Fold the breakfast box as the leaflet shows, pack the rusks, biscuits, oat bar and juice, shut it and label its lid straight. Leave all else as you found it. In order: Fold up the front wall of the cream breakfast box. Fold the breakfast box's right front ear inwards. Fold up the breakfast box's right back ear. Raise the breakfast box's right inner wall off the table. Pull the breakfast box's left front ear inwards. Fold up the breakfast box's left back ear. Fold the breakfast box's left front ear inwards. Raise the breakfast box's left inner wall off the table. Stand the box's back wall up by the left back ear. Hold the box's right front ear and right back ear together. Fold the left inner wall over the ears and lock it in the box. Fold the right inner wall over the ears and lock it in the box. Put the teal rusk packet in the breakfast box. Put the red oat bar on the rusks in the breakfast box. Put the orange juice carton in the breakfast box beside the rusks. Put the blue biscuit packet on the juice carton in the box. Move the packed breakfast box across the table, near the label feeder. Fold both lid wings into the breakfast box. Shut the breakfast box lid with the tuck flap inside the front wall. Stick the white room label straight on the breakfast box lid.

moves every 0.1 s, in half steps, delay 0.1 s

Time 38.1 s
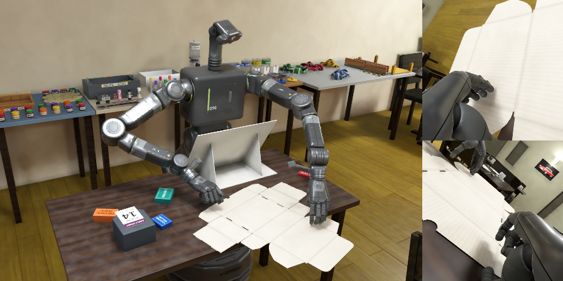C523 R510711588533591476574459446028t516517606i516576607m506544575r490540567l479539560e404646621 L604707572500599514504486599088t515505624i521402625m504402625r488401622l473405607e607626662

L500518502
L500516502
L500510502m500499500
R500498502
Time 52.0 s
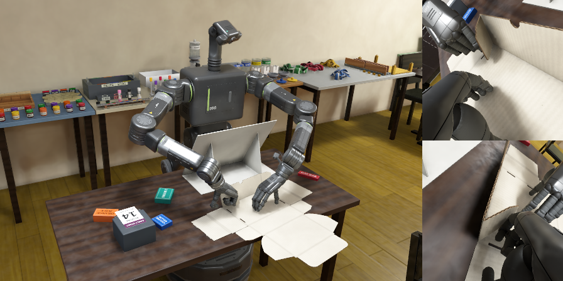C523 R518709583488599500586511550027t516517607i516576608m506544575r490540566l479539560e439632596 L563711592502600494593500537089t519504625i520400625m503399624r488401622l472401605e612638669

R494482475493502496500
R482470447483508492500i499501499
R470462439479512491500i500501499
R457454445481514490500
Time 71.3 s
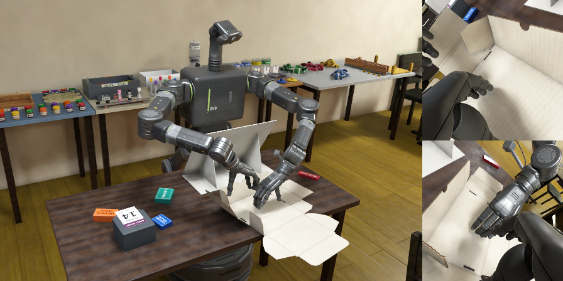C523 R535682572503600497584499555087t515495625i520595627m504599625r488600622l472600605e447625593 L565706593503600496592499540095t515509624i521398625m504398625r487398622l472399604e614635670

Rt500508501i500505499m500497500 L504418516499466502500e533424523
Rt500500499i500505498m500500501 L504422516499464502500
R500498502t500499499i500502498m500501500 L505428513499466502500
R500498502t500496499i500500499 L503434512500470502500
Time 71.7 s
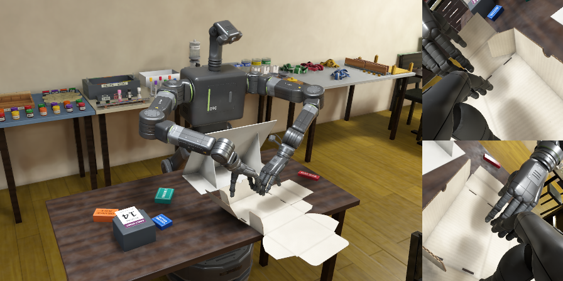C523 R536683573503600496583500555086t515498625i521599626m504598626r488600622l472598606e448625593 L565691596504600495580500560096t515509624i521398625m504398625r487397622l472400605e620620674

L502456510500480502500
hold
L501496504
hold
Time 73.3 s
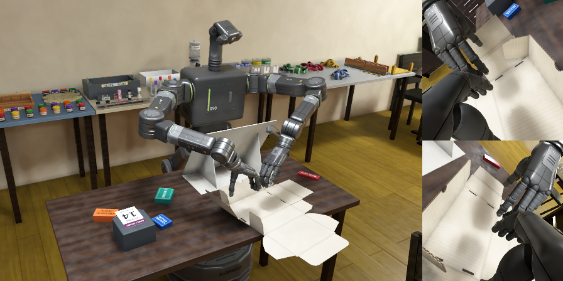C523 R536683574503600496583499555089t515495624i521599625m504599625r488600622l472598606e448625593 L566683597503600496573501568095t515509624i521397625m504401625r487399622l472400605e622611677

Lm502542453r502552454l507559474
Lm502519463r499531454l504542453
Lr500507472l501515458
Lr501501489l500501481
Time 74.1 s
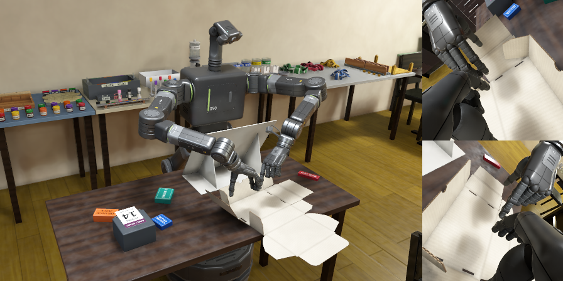C523 R536683574503600496583499555089t515495624i521599625m504599625r488600622l472598606e448625593 L566683597503600496573501568071t515512623i516394624m506457574r490460567l478461560e622611677

R509500510 L509498512t500489502i499511502l501500500
R521502519 L521496528t500485501i499516500e516492523
R532504529 L539496548t500487499i500514496
R537504532 L551494563t500491494i500511489
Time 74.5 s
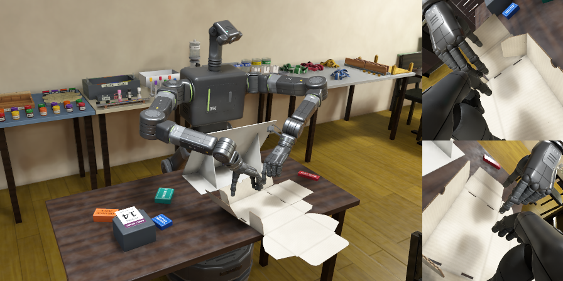C523 R539684575503600496583499555089t515495624i521599625m504599625r488600622l472598606e449625593 L568683600503600496573501568051t515499625i515409625m506457574r490460567l479461560e624611679

R540508535 L556496566t500491488i501511484
R537512534 L547496556t501490484i501509487
R532526527 L530496538t501495490i501503493
R519546518e521520501 Lt500495493i500501498
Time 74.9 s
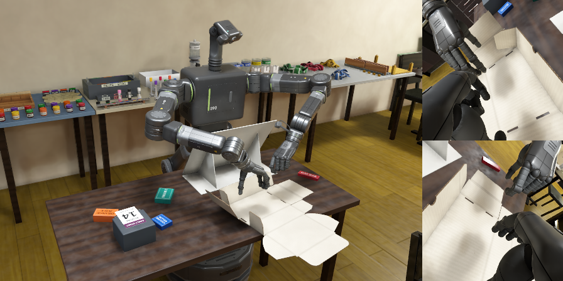C523 R546686582503600496583500555089t515495624i521599625m504599625r488600622l472598606e454626592 L578683611503600495573501569031t516486611i516423608m506457574r490460567l479461560e632610692

R511566510e517526502 L501498504t500497498i500502499m500500499r500500499l500500499
R503574503 Lt500493498i501506498m500500497r500500497l500500498e497492495
R499576502 Lt500499499i500502500m499500500r500500499l500499500
R498570500 Li499498501m500500501r500500501l500500501
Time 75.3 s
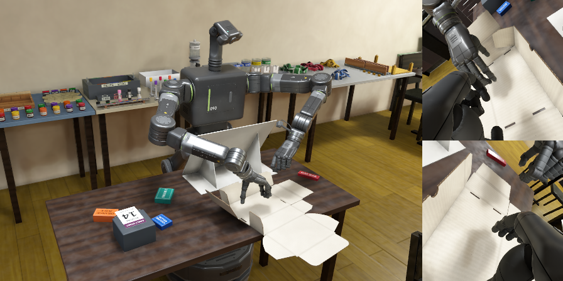C523 R548699583503600496584500555089t515495624i521599625m504599625r488600622l472598606e457631593 L579683612503600496573501568024t516481607i517427606m506457573r490460565l479461558e633610694

R499560502
R499542502
R499528502 Li500499500
R498522500
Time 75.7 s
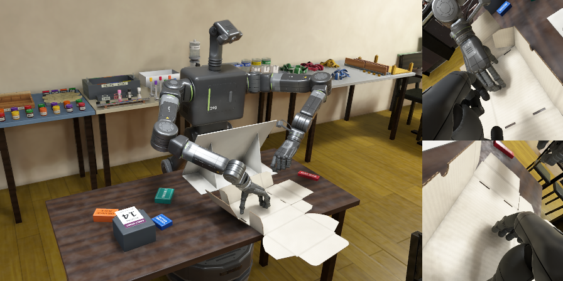C523 R548710583503600496583500555089t515495624i521599625m504599625r488600622l472598606e459638594 L579683612503600496573501568027t516482606i516424608m506457574r490460566l478461560e632609694

R498522500
R496530501
R496534499m499501501
Rt500502501
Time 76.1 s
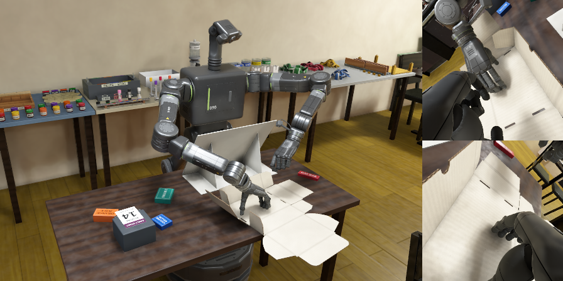C523 R549711584504600496584499555090t515493624i521598625m505597624r488600622l472598606e460639595 L579682613503600495573501568027t516482606i516423607m506457574r490460566l478461560e632609693

R494534500t500503501
Ri500501500m498503502
Rt499504501
hold
Rt499505501m498504502
L503500495
Rt499506501m497505502 L502502491
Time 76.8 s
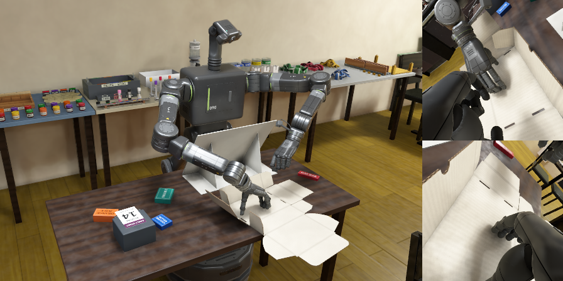C523 R549710584505600496583498555090t515493624i521598626m505596625r488600622l472598606e460639595 L579682613503600495573501568027t516482606i516423607m506457574r490460566l478461560e632610693

L502502491
Rt499507501i501501499m497506501
hold
Rt499507501i500501500m497507501
Rt499507501i499500500
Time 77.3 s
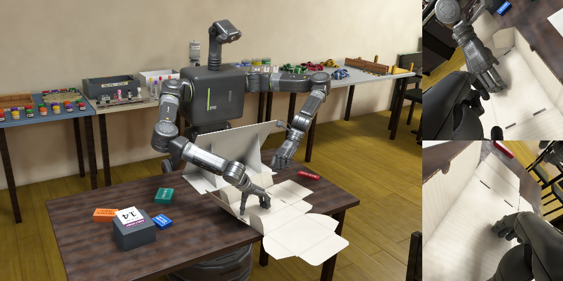C523 R549710584505600496583498555090t515493624i522599625m505597625r488600622l472598606e460639595 L579682612503600495573501568027t516482606i516423607m506457574r490460566l478461560e632610693

R500530500t499508501 L511502501500498500500
R513520503500504502500i500499500 L526506514501496496500
R527514508500508502500m497507501 L547510529500494492500
R538514513500514502500m498506501e529498499 L565514543499492490500
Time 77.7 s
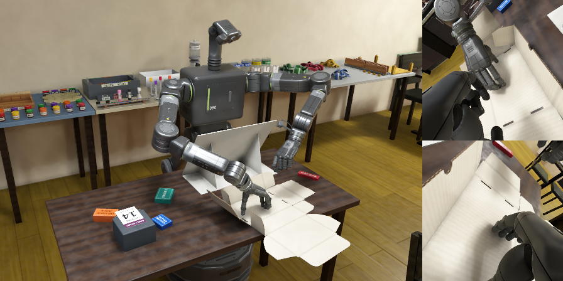C523 R550710583505600495584499554088t514496624i521599625m503599625r488600622l472598606e461639595 L582683614505600496572499570027t516482606i516423607m506457574r490460566l478461560e633610694

R541514516500518502500 L573516552499490488500
R543514516500520502500t502504501 L578518556498488486500e519492565
R541514516502520501500t503504501m500503501 L576516557498490486500
R541514514502520501500t504503501m500502501 L576516555500490485500
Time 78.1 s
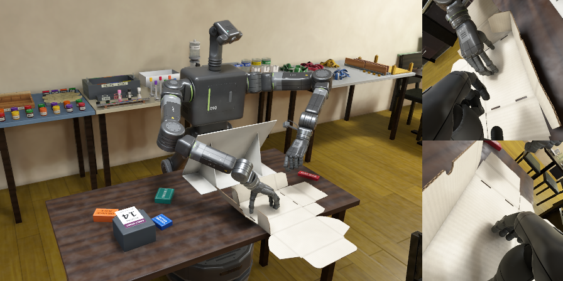C523 R559710586504600495590499544087t512498624i521598625m502601626r488600622l472598606e466638594 L597687624514599495567494574027t516482606i516423607m506457574r490460566l478461560e637609706

R539514515500518502500t505502501m501502500 L576518555500490485500
R539516515500518502500m501502500 L576518555500490485500
R534520514500516502500t505502501m500501500 L571516552501490487500
R523530511t505502501m500502500 L558514543501492489500e504518557
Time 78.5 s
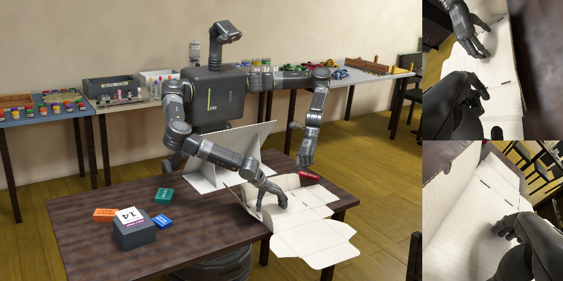C523 R567710588503600495595498532088t513496624i521598625m504600626r488600622l472598606e472637595 L612690635523597496561489579027t516482606i516423607m506457574r490460566l478461560e640610721

R510534506500506502500 L540510529500494492500
R499534504 L520506515
Rt505507501 L507500502
Rt506508501m499507501 L501500496
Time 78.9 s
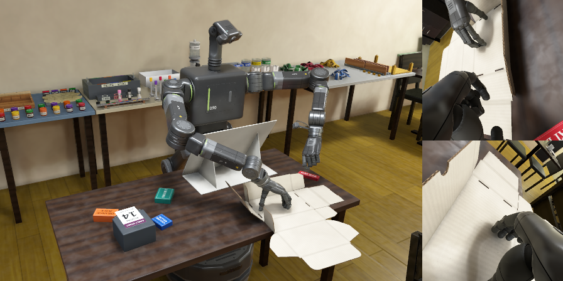C523 R570711589504600494596498529090t513492624i521598625m505596625r488600622l472598606e475637595 L620692641528596497557486581027t516482606i516423607m506457574r490460566l478461560e640613729

Rt506509502
Rt507510502m498508501
Rm498509502
Rt507511503 L494504508500502500500
Rt507511503m498509502 L478510528500506500500
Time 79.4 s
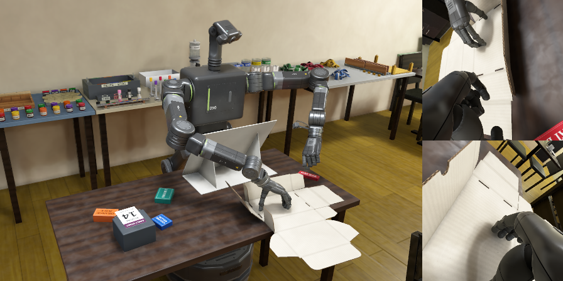C523 R570711589504600494596498529090t514492623i521598625m505596625r488600622l472598606e475637595 L620692640528596497557486581027t516482606i516423607m506457574r490460566l478461560e640613729

Rt507511502m498510501 L470530543500510500500
Rt507512502 L470556537500510500500
Rt508511502 L482576517
Rt508511502 L495582495502504501500
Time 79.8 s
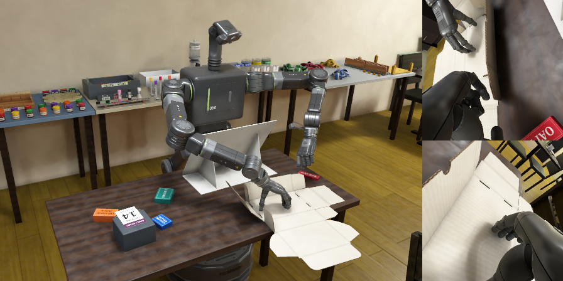C523 R570710588504600494596498529089t514494624i521598625m504598626r488600622l472598606e475637595 L615697647528596495561486578027t516482606i516423607m506457574r490460566l478461560e640615733

Rm499509500 L513570472502506501500e501530456
L533542444500510500500e499522447
L538518424501514504500e497510431
Rt507512502 L528512408508520508500e492514413
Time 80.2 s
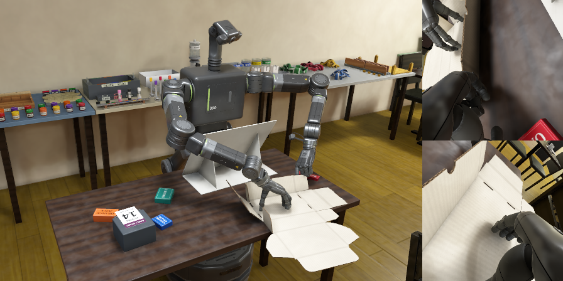C523 R570710588503600493596499528091t515494624i521598625m501602625r488600622l472598606e475636595 L616709643527596493565487575027t516482606i516423607m506458573r491461565l478461560e640620727

Rt502508502i501498501m503500501 L503506406516524514500e486522398
Rt500514502i501495501m503495500 L468500413524528521500e480524389
R496534509t498521503i502492502m503493501e507512502 L435500430531528523500r498497504
Rt500529502i502491501m501492500 L406510454534530520500m500498503
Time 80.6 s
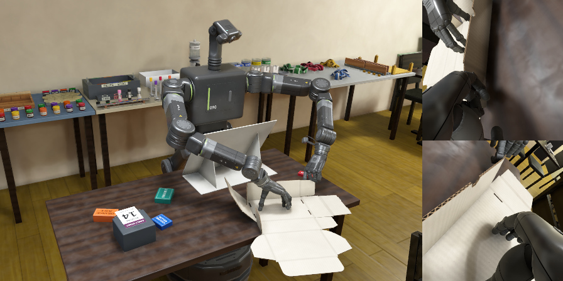C523 R570711588504600494596497528093t516491624i518594626m503604626r488600622l472598606e475637595 L620707627518598493575491566026t516482606i516423607m506458572r491462562l478461560e639623712

Rt502522502i502500500 L398520481535526516500r498496506
Rt504512501i502511500m500496500 L406530505532516512500m500497503r498496506
Rt506505501i502518501m500499500 L428536518527508508500m500497503r498496506
Rt507501501i502522501m500501500 Lm500497503
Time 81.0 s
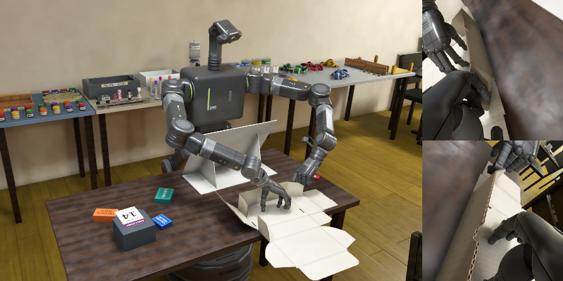C523 R570710587504600494596498528066t508502625i519572625m504596626r488600622l472598606e475636595 L605705622505600505584493554026t516482606i518425608m506458573r491461563l478461560e635626699

Rt507499501i501524501 L475538515i498499500
Rt506498500i501524500m500502500 Li498499500
Rt506497500i501525500 L494532508516504498500m501498502r498496505
Rt506496500 L515520500511504493500r498496506
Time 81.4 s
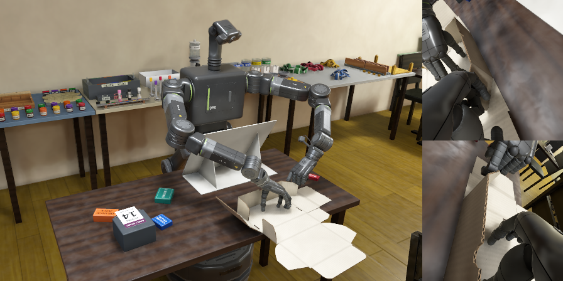C523 R570710588505600494596497528068t509502625i520572626m504597626r488600622l472598606e475636595 L601705623503600506584494554027t516482606i517424608m506456575r491460565l478461560e635626698

L539506498503500489500m501499501
Rt505497500i502524500m500501500 L560490499496494484500
L571462503488488485500e517464541
Rt504497500 L575440510486486485500i500501500m500501499r500501498e518456555
